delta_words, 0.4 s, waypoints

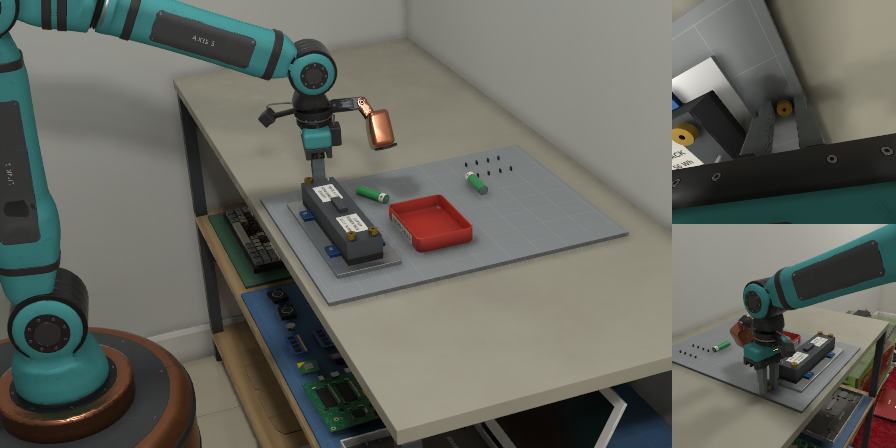R -91 875 1844, 0 100 0, -11 0 99, 23. Camera 898, -3 46 89, 100 7 0

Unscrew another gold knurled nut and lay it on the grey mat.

R up 31 near 2 cw 34 close 1
